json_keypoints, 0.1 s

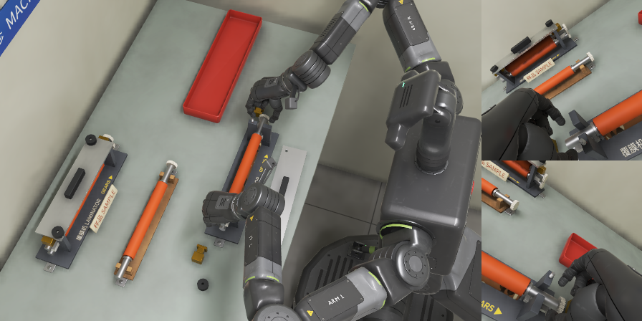R 467 -153 98, -1 11 -99, 100 0 -1, 23, tips 15 20 124, 15 73 126, 6 44 74, -10 40 66, -21 39 60. L 467 156 99, 0 -10 -99, -100 0 0, 23, tips 15 -21 124, 16 -73 126, 6 -44 74, -10 -40 66, -21 -39 59. Base. Camera 219 784 1456, 16 -49 -85, -95 -33 1
{"right": {"points": [467.3, -165.8, 217.8, 445.4, -152.7, 98.6, 488.1, -152.8, 98.4], "thumb": [15.2, 20.4, 124.1], "index": [15.2, 72.6, 125.6], "middle": [6.4, 43.7, 74.4], "ring": [-9.6, 40.2, 65.8], "little": [-21.1, 38.7, 59.9]}, "left": {"points": [466.4, 168.0, 218.0, 445.5, 155.7, 98.6, 488.0, 155.7, 98.7], "thumb": [15.1, -20.8, 124.2], "index": [15.5, -72.8, 125.6], "middle": [6.2, -43.8, 74.2], "ring": [-9.7, -39.9, 65.8], "little": [-21.4, -39.3, 59.2]}, "base": [0.0, 0.0, 0.000]}

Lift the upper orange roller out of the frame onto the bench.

{"right": {"points": [467.3, -165.8, 213.7, 447.4, -152.7, 94.6, 485.7, -152.7, 94.3], "thumb": [15.2, 24.4, 124.1], "index": [15.2, 66.6, 125.6], "middle": [6.4, 43.8, 74.6], "ring": [-9.6, 40.3, 65.9], "little": [-20.8, 38.6, 59.9]}, "left": {"points": [466.3, 168.0, 213.9, 447.6, 155.7, 94.5, 485.6, 155.7, 94.6], "thumb": [15.1, -25.8, 124.2], "index": [15.5, -67.8, 125.6], "middle": [6.2, -43.9, 74.5], "ring": [-9.8, -40.3, 65.3], "little": [-21.0, -39.4, 59.3]}, "base": [0.0, 0.1, 0.000]}
